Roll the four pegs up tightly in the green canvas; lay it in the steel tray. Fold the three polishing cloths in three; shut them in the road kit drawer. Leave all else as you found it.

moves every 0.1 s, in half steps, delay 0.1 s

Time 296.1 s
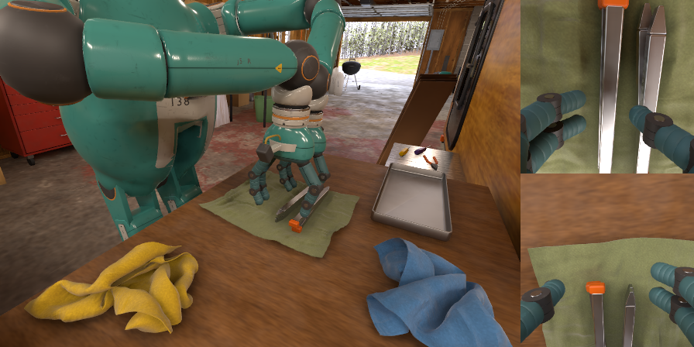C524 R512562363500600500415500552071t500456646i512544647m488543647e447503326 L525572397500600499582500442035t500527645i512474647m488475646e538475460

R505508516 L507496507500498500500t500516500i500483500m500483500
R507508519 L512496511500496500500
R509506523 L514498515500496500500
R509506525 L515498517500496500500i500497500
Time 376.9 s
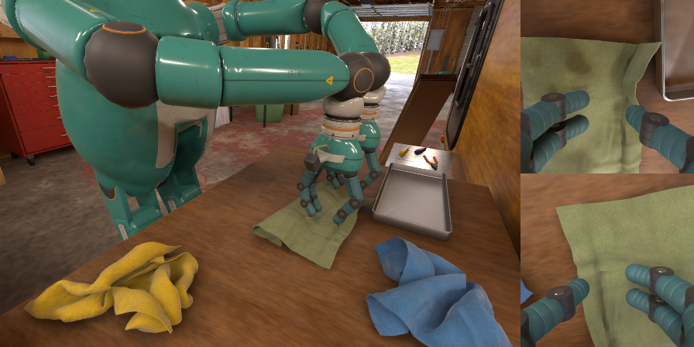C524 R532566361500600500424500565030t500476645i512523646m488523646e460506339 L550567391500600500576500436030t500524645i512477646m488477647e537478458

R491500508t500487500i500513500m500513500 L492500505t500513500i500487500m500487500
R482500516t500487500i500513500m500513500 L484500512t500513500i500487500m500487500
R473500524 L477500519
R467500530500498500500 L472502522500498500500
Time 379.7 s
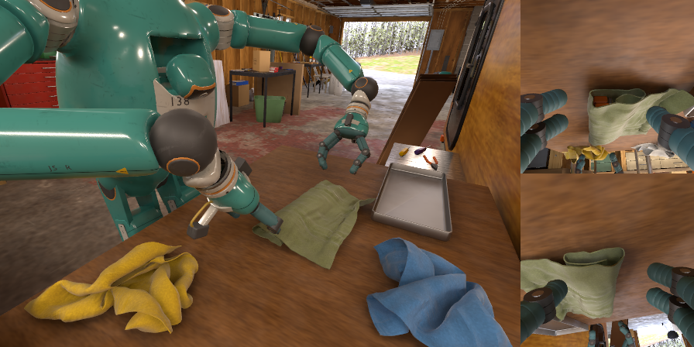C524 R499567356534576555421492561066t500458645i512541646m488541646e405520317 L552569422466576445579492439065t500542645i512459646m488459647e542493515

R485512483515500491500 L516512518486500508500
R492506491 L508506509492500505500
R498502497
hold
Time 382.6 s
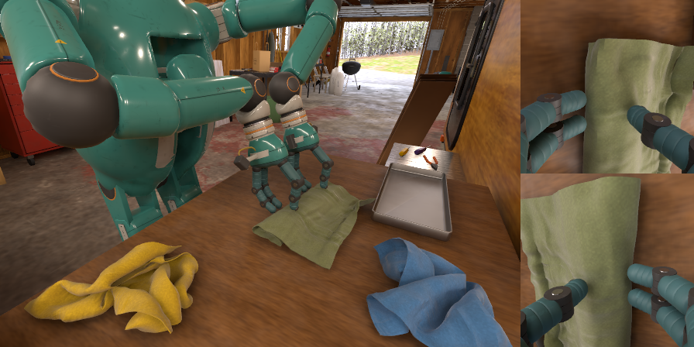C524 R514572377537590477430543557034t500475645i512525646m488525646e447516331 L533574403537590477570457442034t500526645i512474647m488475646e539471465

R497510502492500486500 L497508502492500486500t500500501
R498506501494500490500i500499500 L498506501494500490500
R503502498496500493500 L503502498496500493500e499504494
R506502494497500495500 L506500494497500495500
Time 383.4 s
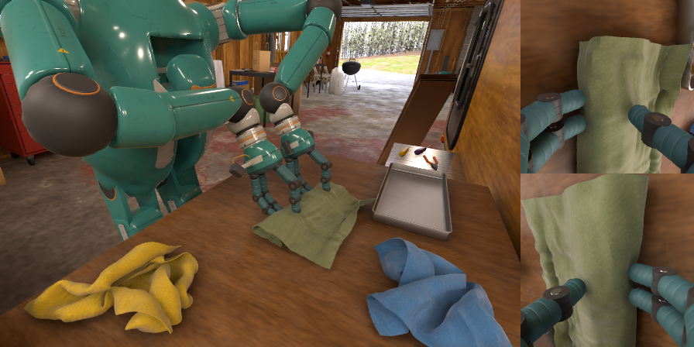C524 R515574376546584471435554554035t500473646i512525647m488526647e445519331 L535575402546584472564447445035t500526646i512474647m488475647e540475463

R507494496514500522500 L507494496514500522500
R505494497512500519500 L505494497513500520500e494476499
R503496498507500512500 L502498496507500512500
hold
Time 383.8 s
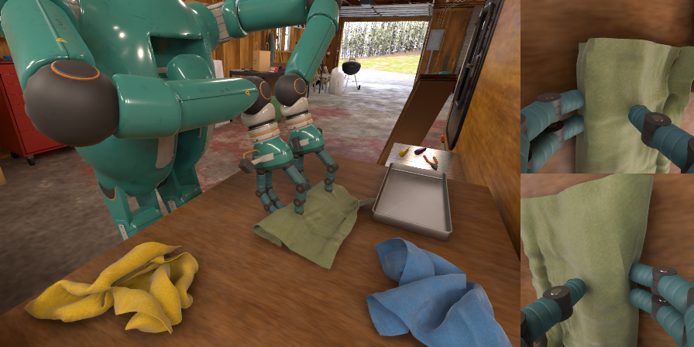C524 R516573375533592479429539558035t500473646i512525647m488526647e447516331 L536574401533592480571462441035t500526646i512474647m488475647e539471464

L498502501
hold
R500500500
hold
R500502500501500502500 L502500499502500503500
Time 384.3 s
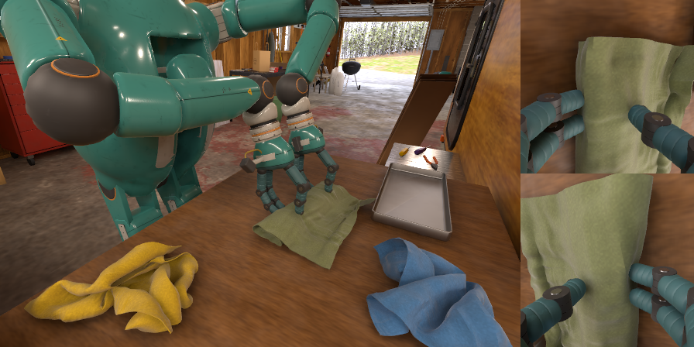C524 R516573375532592480428538558035t500473646i512525647m488526647e447515331 L536574401532593480571462441035t500526646i512474647m488475647e539470464

R502502499504500507500 L502502499505500508500
R503502498508500514500 L503502498507500512500
R505502497511500517500 L505502497509500515500
R503504498511500517500 L503504498511500517500
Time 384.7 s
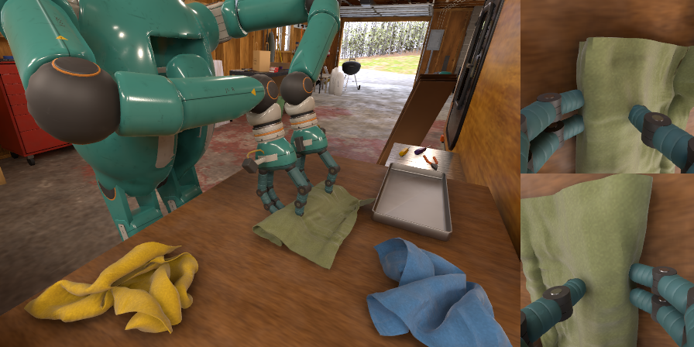C524 R516573375527595483427532560035t500473646i512525647m488526647e448515332 L536575401527595483573468440035t500526646i512474647m488475647e539470464

R503504498509500515500 L503504498511500517500e500502496
R503504498509500515500 L503504498509500515500
R503504498509500515500 L503504498509500515500
R503504498509500515500 L502504499511500517500
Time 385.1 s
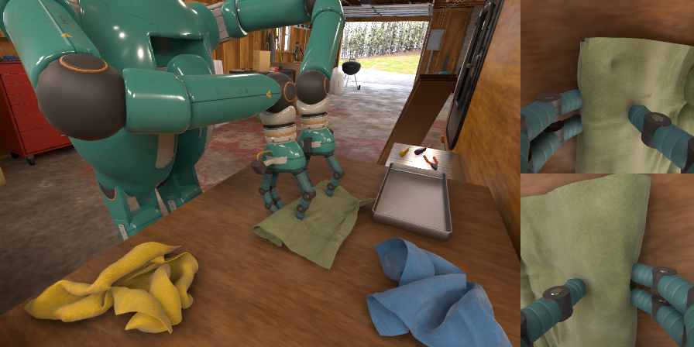C524 R517574375516598490423518562035t500473646i512525647m488526647e450514333 L537575401515598491576482438035t500526646i512474647m488475647e539471463

R503504498511500517500 L503504498511500517500
R503504498511500517500 L503506498509500515500
R502504496508500514500 L502504499508500514500
R502502499506500510500 L500502500506500510500
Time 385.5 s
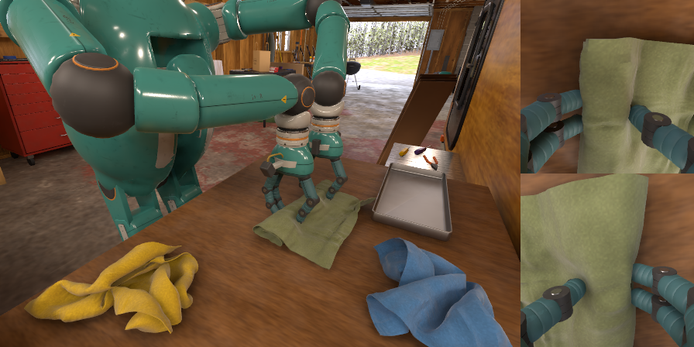C524 R517575375503600498422504563035t500473646i512525647m488526647e453514335 L537576401503600498578497437035t500526646i512474647m488475647e539475462

L500502500t500501500
R500500500
Lt500500499
L500500500
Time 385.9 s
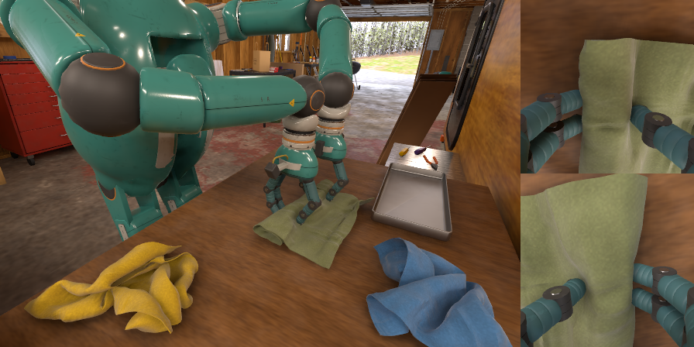C524 R517575375498600501422498562035t500473646i512525647m488526647e454514336 L537577401498600501578502437035t500527646i512474647m488475647e539477462

Rt500506500i500495500m500494500 Lt500495500i500506500m500505500
R498502501 L498500501t500496500
Rt500506498i500495498m500495498 Lt500496500
Rt500517493i500485495m500486495 Lt500495498i500505498m500506498
Rt500525489i500480493m500481493 L500500500t500484495i500513496m500513496
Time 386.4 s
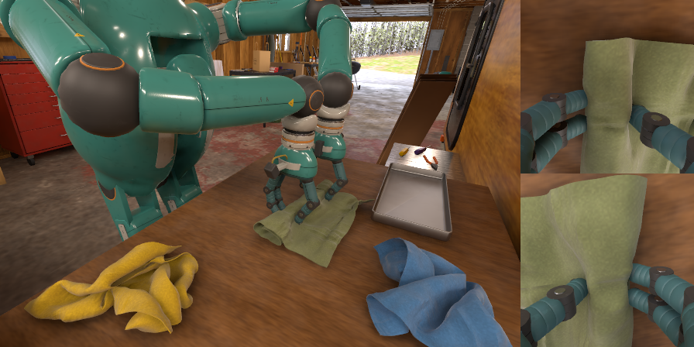C524 R517575375499600501422498563030t500476646i512523647m488523647e454514336 L537577401499600501578502437031t500525646i512478647m488478647e539477462

R500500500t500523491i500482494m500483494 Lt500476491i500519493m500519493
Lt500478492i500518494
Rt500522492m500483495 Lt500480492i500516494m500517494
Lt500481493i500515495m500516495
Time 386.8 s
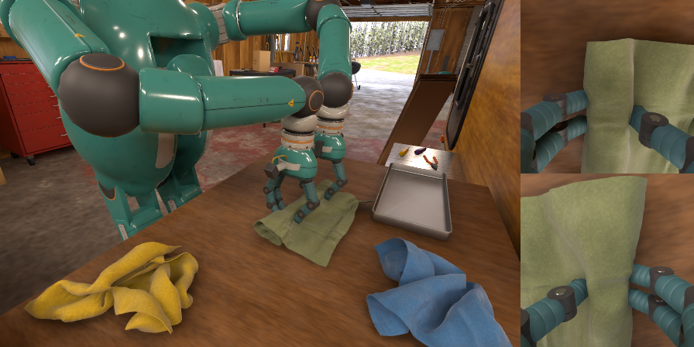C524 R517576375499600501422498563028t500477645i512523646m488522646e454514336 L537577401498600501578502437028t500524645i512479647m488478647e539477462

R500500500 L500498500t500482494i500514495m500515495
R500496500t500521492 L500496500
R500492500i500483495 L500492500t500483494m500514495
R500488500m500484495 L500488500
R500488500t500520493 L500486500
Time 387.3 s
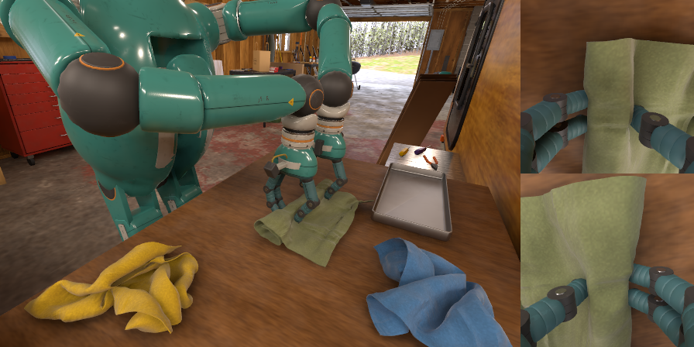C524 R517575375499600501422498563028t500477645i512523647m488522646e454514336 L537576401498600501578502437028t500524645i512479647m488478647e539476462

R500488500 L500486500
R500488500t500519493i500484495 L500488500
R500488500m500485495 L500488500
R500490500 L500490500
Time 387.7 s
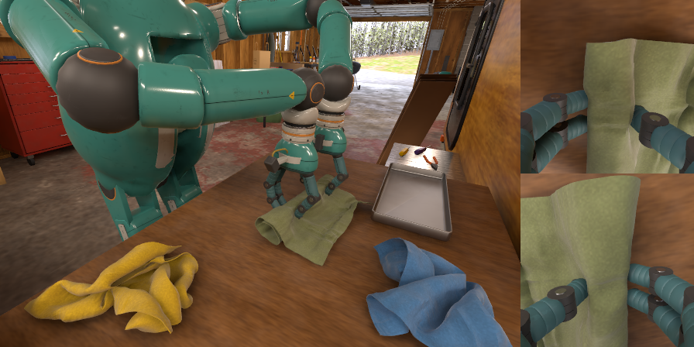C524 R517572375499600501422498563028t500477645i512523647m488522646e454512335 L537573401499600501578502437028t500524645i512479647m488478647e539475463

Rt500518493 L500494500
R500496500i500485495 L500496500
Rm500486496
hold
